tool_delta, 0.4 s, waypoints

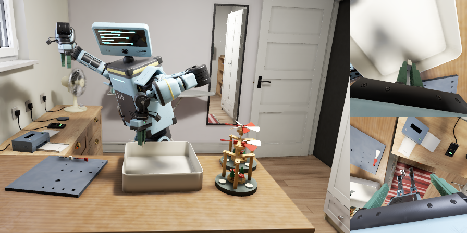R -641 176 1706, 0 100 0, -58 0 82, 110. L -147 493 1299, 0 100 0, -53 0 -85, 10. Base. Camera 666, 1 27 96, 100 -3 0

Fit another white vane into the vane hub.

R500500500500500500500 L649432464500500521490 B500500500
